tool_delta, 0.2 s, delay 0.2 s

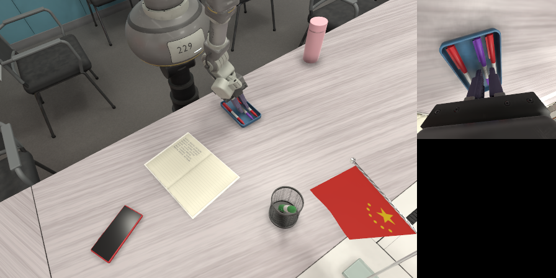R 49 736 706, 38 92 -14, 81 -26 52, 16. Camera 762, -8 79 61, 99 11 0

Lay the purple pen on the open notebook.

R500500501500500500497
